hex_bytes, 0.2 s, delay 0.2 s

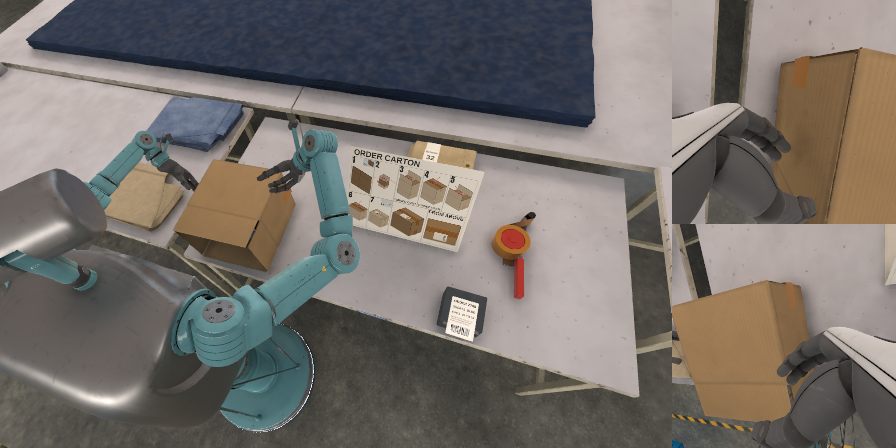R -280 751 577, -95 21 -24, 14 95 27, 56, tips 15 11 124, 21 82 125, 4 82 125. L -614 915 692, 60 21 -77, -6 -95 -30, 56, tips 15 -11 124, 21 -82 125, 4 -82 125. Base. Camera 1850, -9 87 49, 99 11 0

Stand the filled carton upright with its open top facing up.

8008008008008008006A78008008008008008008008008008008008008008008006A980080080080080080080080080081083C7FD
